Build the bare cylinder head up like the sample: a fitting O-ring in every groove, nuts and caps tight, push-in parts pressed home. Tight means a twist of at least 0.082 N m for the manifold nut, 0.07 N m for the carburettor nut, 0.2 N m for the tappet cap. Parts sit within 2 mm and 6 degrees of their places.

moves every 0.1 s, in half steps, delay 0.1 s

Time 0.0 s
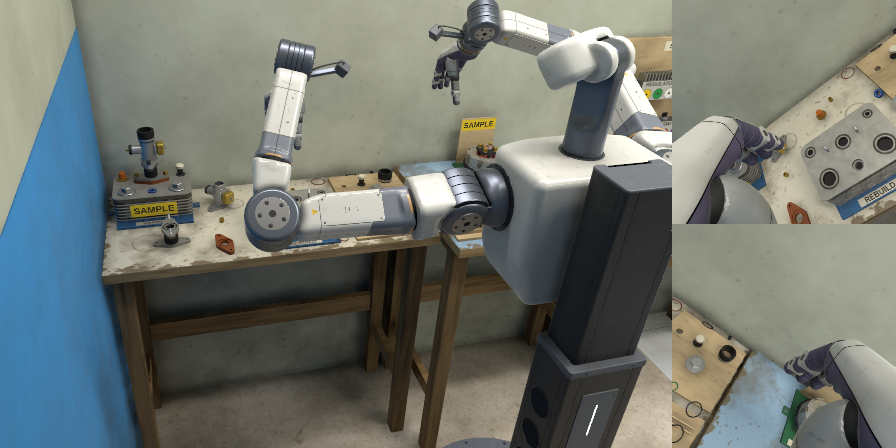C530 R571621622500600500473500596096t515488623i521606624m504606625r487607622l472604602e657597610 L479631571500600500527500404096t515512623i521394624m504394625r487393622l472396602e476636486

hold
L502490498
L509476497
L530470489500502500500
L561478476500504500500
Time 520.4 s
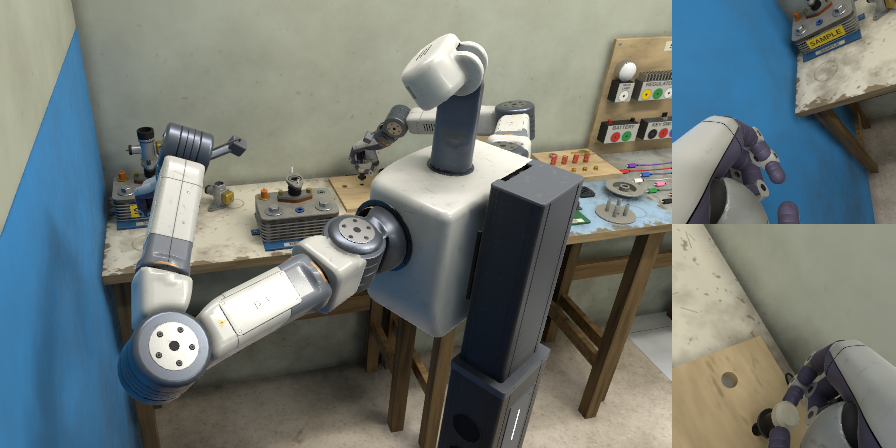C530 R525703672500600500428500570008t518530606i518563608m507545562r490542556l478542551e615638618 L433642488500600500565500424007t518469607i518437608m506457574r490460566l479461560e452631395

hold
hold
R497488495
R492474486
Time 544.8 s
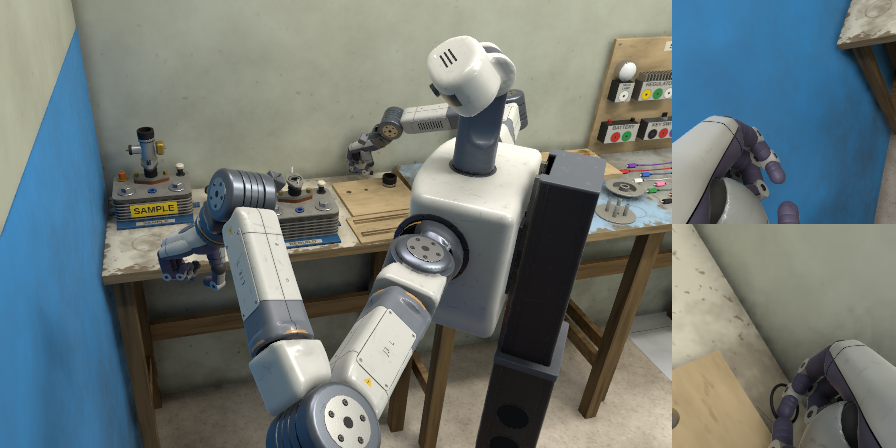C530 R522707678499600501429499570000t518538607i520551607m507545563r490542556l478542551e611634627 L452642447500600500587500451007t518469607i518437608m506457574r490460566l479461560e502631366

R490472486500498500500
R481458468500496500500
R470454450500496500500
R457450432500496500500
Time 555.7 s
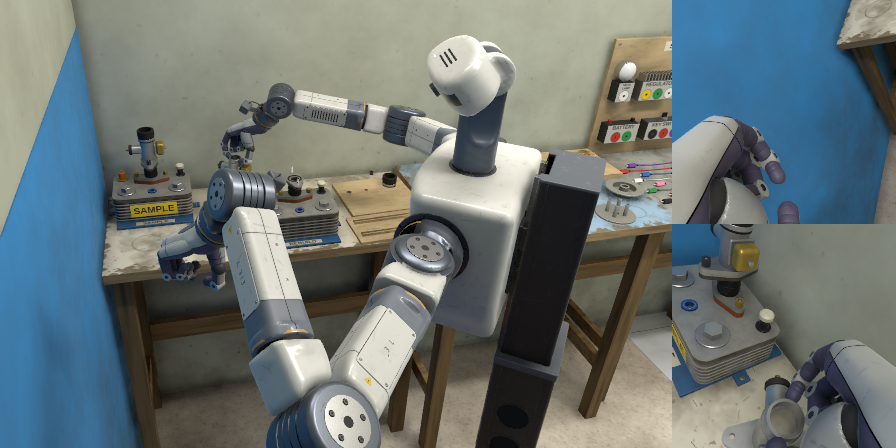C530 R440676630483595475418501558019t517522608i517568608m506545563r490542556l478542551e551644626 L452642447500600500587500451007t518469607i518437608m506457574r490460566l479461560e502631366

R586446462498460498500
R588446462498460498500e572482520
R586446460496460497500e566476517
R586448462494462499500
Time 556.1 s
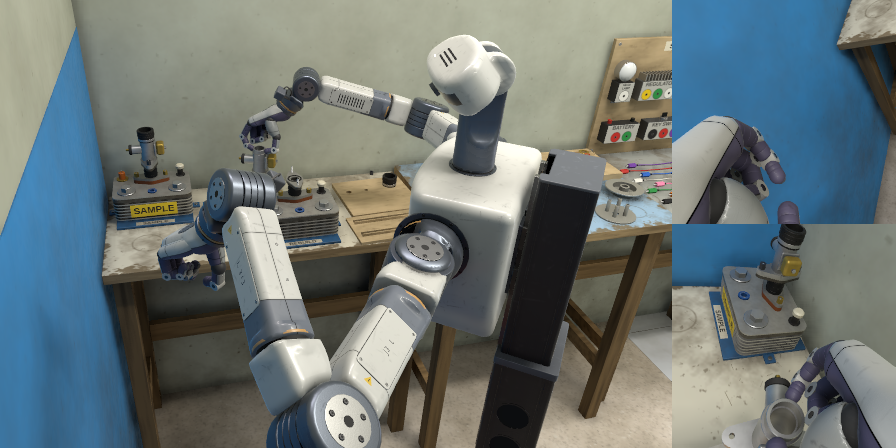C530 R458665622492595471406502533019t517522608i517568608m506545563r490542556l478542551e565640630 L452642447500600500587500451007t518469607i518437608m506457574r490460566l479461560e502630366

R583452464494464499500
R575458466494466499500
R564472470496472499500
R546494480496478499500
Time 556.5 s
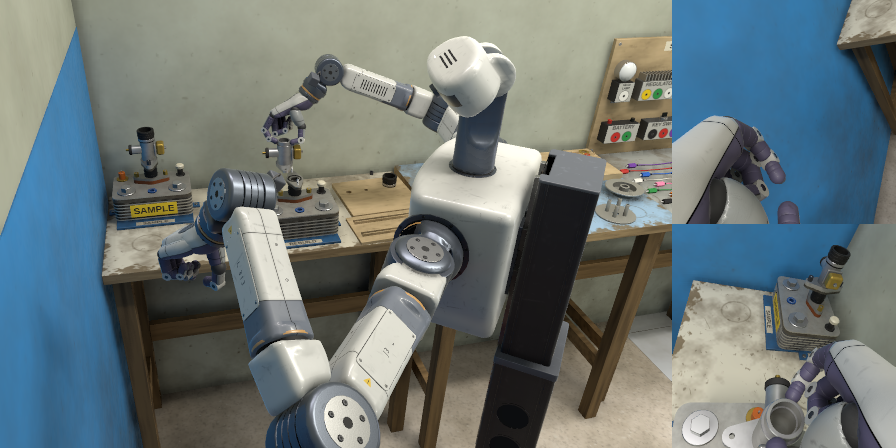C530 R472658616498594467401503513019t517522608i517568608m506545563r490542556l478542551e574639632 L452642447500600500587500451007t518469607i518437608m506457574r490460566l479461560e502631366

R528512489496486499500t500517492i503484493r500501499
R513516496496492499500
R504514499
hold
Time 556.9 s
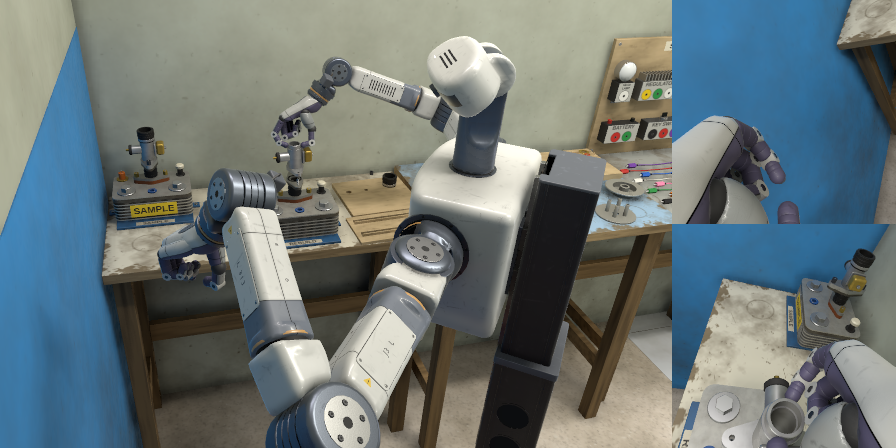C530 R478660614501594465400503504019t516523607i517569609m506545563r490543556l478542551e579639632 L452642447500600500587500451007t518469607i518437608m506457574r490460566l479461560e502631366

hold
hold
hold
R500502500501502504500
R500504500503506509500
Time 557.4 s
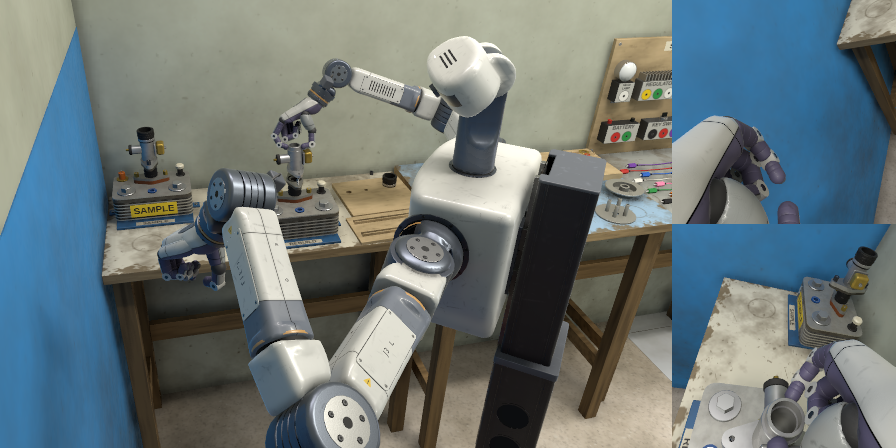C530 R477660614501594465400503504019t516523607i517569609m506545563r490543556l478542551e579640632 L452642447500600500587500451007t518469607i518437608m506457574r490460566l479461560e502631366

R502506500
R502508498501502504500
R500510498
R500510500
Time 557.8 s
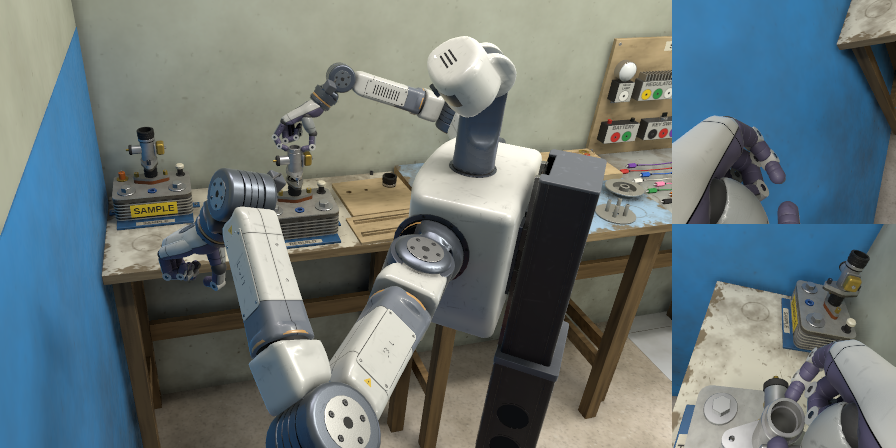C530 R478662614496594467400499507019t516523607i517569609m506545563r490543556l478542551e582640632 L452642447500600500587500451007t518469607i518437608m506457574r490460566l479461560e502631366

R500510500
R500512502
R500510500
R500510500
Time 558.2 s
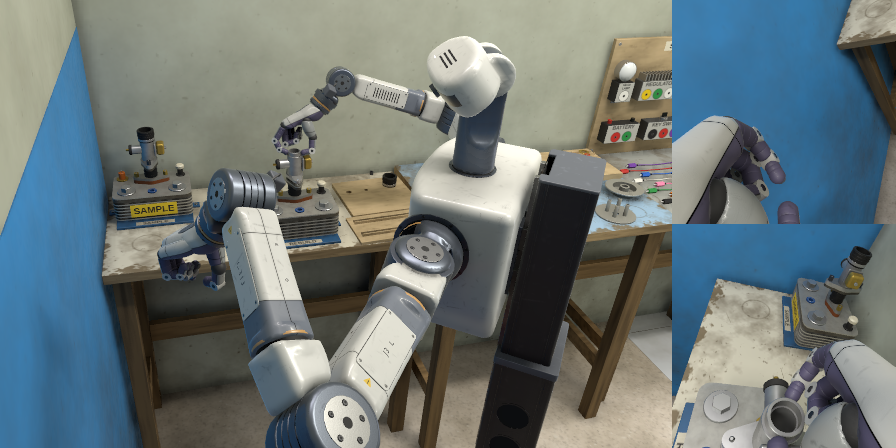C530 R477664614496594467400499507019t516523607i517569609m506545563r490543556l478542551e583641632 L452642447500600500587500451007t518469607i518437608m506457574r490460566l479461560e502631366

R500510500
R500508500
R500504500
hold
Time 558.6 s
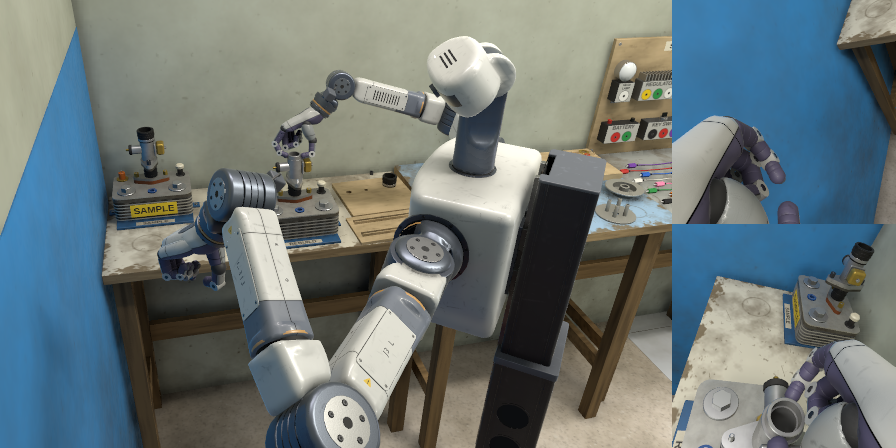C530 R477666614496594467400499507019t516523607i517569609m506545563r490543556l478542551e583641632 L452642447500600500587500451007t518469607i518437608m506457574r490460566l479461560e502631366

hold
R500500500t500512495i502487494
Rt500504498i501495498
Rt500499500i500501500
Rt500496500i500503500
Rt499495501i499505500
Rt499497500i499505500m500499503r500499502l500499501
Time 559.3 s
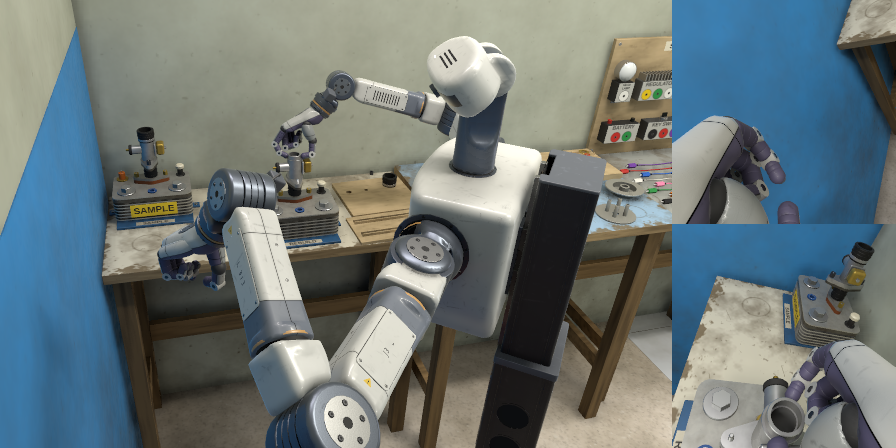C530 R477666614496594467400498507020t516522607i517570609m506545563r490543556l478542551e583641632 L452642447500600500587500451007t518469607i518437608m506457574r490460566l479461560e502631366

Rt500500499i500503499m500499507r501497503l501497503
Ri500501499m500498507r500498506l500499504
R500498500i500500499m500499507r500499504l500499503
R502492500m500500505l501499506
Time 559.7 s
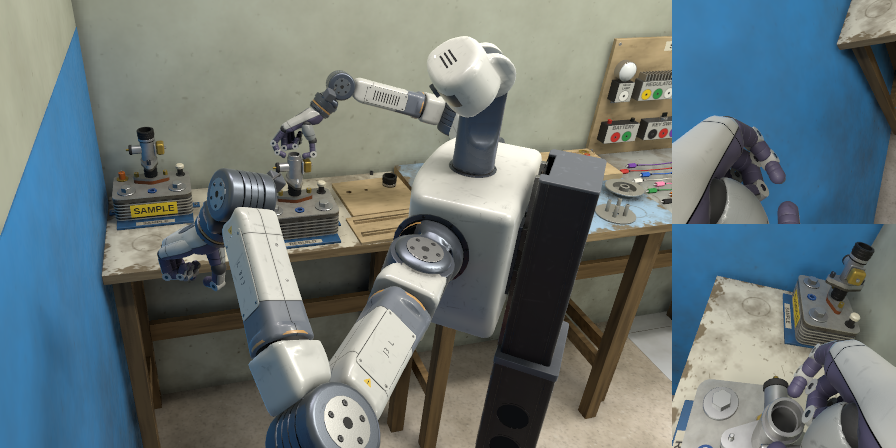C530 R477666614496594467400498507024t516520607i517574608m506544569r490540559l478540553e583641632 L452642447500600500587500451007t518469607i518437608m506457574r490460566l479461560e502631366

R501484504r500500502
R501474506r500500502
R501468508m500500501r500500502
R501468508r500500502
